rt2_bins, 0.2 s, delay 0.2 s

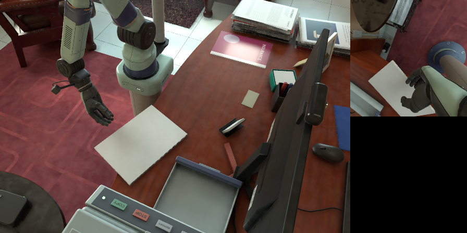R 343 30 809, 21 95 -23, 11 -25 -96, 35, tips 15 22 124, 21 72 126, 4 72 125, -12 72 122, -27 74 109. Camera 795 507 1654, -54 -23 -81, -41 91 1

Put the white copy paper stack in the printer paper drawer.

0 125 127 125 139 128 123 163 128 128 128 128 128 128 128 128 128 128 128 128 128 128 128
